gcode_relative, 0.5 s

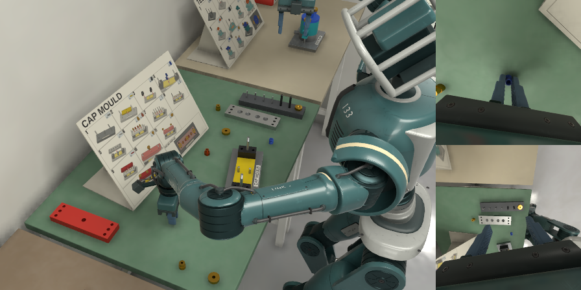R 379 -381 301, 0 0 -100, -97 -25 0, 70. L 496 262 20, 0 0 -100, 25 -97 0, 13. Base. Camera 61 967 1046, 29 -68 -68, -92 -40 1

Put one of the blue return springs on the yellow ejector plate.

T2 G91 G1 X-31.0 Y-55.2 Z25.2 A0.0 B0.0 C0.0 S0.3
